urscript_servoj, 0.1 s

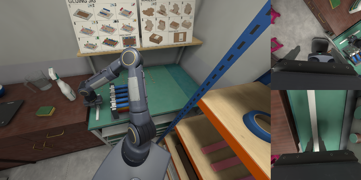R joints 28 34 40 108 -49 60 85, 437 -208 34, 0 0 -100, -71 -70 0, 17. L joints -27 25 0 49 -19 114 20, 458 146 391, 0 0 -100, 0 -100 0, 110. Torso joints 477. Base. Head -58 49. Camera 14 -67 638, 35 -56 -75, -85 -53 0
servoj([0.4822, 0.5862, 0.7055, 1.8823, -0.8550, 1.0481, 1.4754]) # right
rq_move(216) # right
servoj([-0.4745, 0.4413, -0.0060, 0.8499, -0.3390, 1.9916, 0.3512]) # left
rq_move(0) # left
set_torso([0.477])
set_base([0.000, 0.000, 0.0000])
set_head([-1.0107, 0.8536])

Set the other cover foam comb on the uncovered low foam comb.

servoj([0.4827, 0.5825, 0.7072, 1.8832, -0.8519, 1.0498, 1.4740]) # right
rq_move(223) # right
set_base([0.000, 0.000, 0.0003])
set_head([-1.0085, 0.8518])
